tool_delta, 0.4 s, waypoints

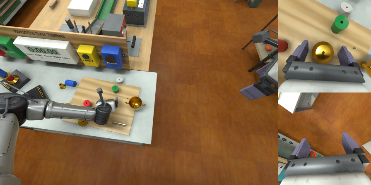R 357 330 184, -5 100 7, 74 -1 68, 94. L -186 716 272, -5 73 68, 100 0 7, 88. Base. Camera 1624, 0 91 42, 100 0 0

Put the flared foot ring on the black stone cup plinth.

R500500500500500498500 L488500513500500500501 B500500500
